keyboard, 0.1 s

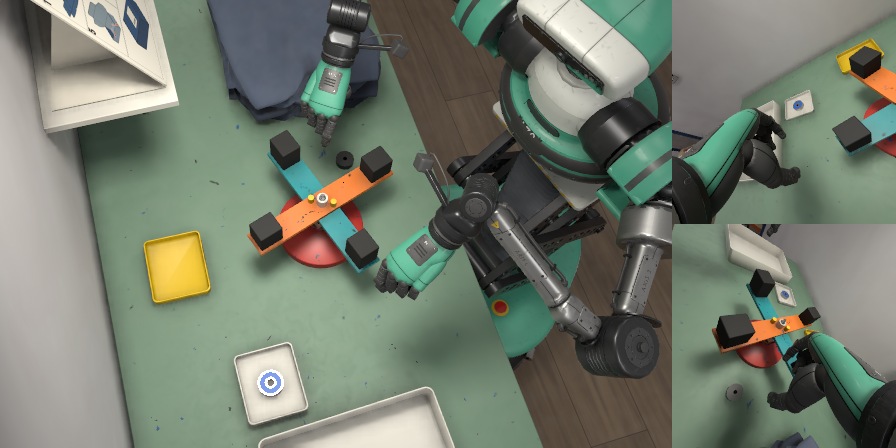R 48 1201 763, 0 100 0, -33 0 -94, 37, tips 15 11 124, 15 82 126, 7 44 74, -10 40 66, -22 39 59. L 158 1146 442, 0 100 0, 81 0 58, 34, tips 15 -12 125, 15 -78 125, 6 -44 74, -10 -40 66, -21 -39 59. Camera 1369, 4 91 42, 100 -5 0

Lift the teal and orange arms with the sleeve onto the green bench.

R> a14 r11 s6 e6 L> a10 f4 w16 x3
